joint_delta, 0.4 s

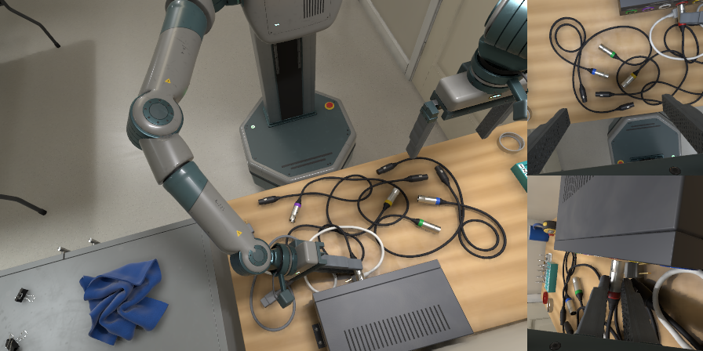R joints 92 26 -124 60 1 43 167, 801 -74 42, 18 83 -52, -3 -53 -85, 17. L joints 106 24 -83 78 -78 106 -123, 668 133 286, 0 0 -100, 0 -100 0, 128. Torso joints 596. Camera 938 -221 848, -47 0 -88, 24 96 -12

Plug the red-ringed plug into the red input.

R497496502490501505499483
